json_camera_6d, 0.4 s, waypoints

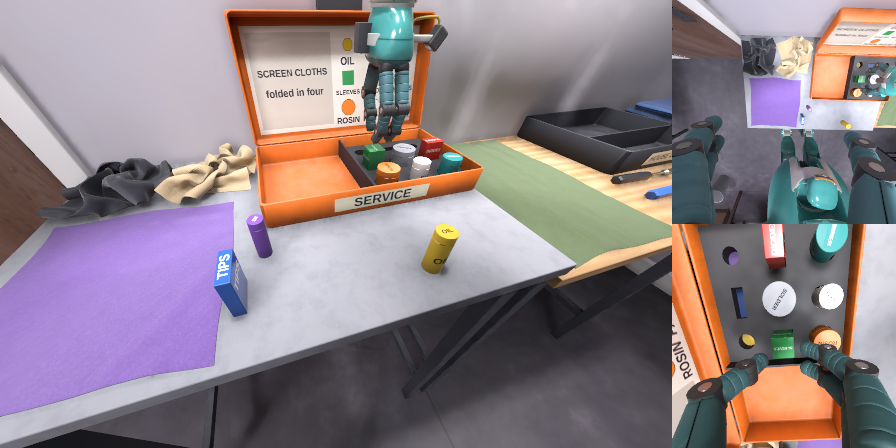R 69 -164 379, -1 74 68, 26 65 -71, 34, tips 0 -26 146, 12 25 147, -12 25 146. L -240 -341 17, 0 74 67, 97 -18 19, 126, tips 0 75 145, 12 -74 147, -12 -74 147. Base. Head -15 42. Camera 227, 0 -74 -67
{"right": {"position": [0.069, -0.164, 0.379], "rotation": [0.966, -0.172, 0.195, 0.259, 0.654, -0.711], "gripper": 0.034, "thumb": [0.000, -0.026, 0.146], "index": [0.012, 0.025, 0.147], "middle": [-0.012, 0.025, 0.146]}, "left": {"position": [-0.240, -0.341, 0.017], "rotation": [-0.258, -0.645, 0.719, 0.966, -0.176, 0.189], "gripper": 0.126, "thumb": [0.000, 0.075, 0.145], "index": [0.012, -0.074, 0.147], "middle": [-0.012, -0.074, 0.147]}, "base": [0.000, 0.000, 0.000], "head": [-0.262, 0.734]}

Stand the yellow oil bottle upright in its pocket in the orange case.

{"right": {"position": [0.083, -0.138, 0.322], "rotation": [0.968, -0.166, 0.188, 0.251, 0.655, -0.712], "gripper": 0.035, "thumb": [0.000, -0.027, 0.146], "index": [0.012, 0.026, 0.147], "middle": [-0.012, 0.025, 0.146]}, "left": {"position": [-0.240, -0.341, 0.016], "rotation": [-0.258, -0.646, 0.719, 0.966, -0.175, 0.189], "gripper": 0.126, "thumb": [0.000, 0.075, 0.145], "index": [0.012, -0.074, 0.147], "middle": [-0.012, -0.074, 0.147]}, "base": [0.000, 0.000, 0.000], "head": [-0.262, 0.734]}
